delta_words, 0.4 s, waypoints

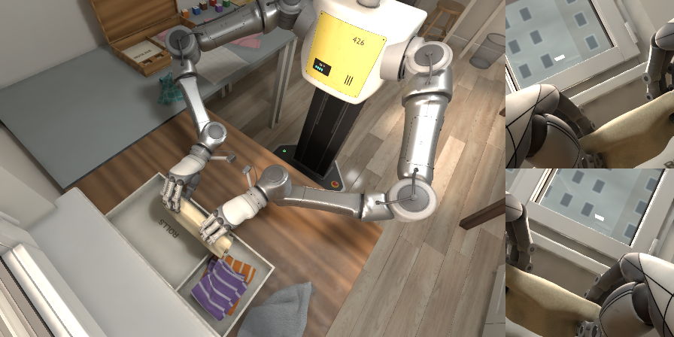R -170 670 313, -22 74 -64, -49 -65 -59, 9, tips 17 40 133, 25 65 135, 7 65 135, -11 61 132. L -81 672 240, -59 74 -32, 49 64 59, 8, tips 17 -39 133, 25 -65 135, 6 -63 134, -11 -63 131. Base. Camera 774, 5 83 56, 100 -6 0

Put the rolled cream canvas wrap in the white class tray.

R left 35 down 5 near 10 tipaway 2 tipright 2 close 9t501514495i499490497m500495498r500498500 L left 34 down 5 near 10 tipaway 1 tipright 1 close 8t501488496i499508497m500502499r500501499 B500500500
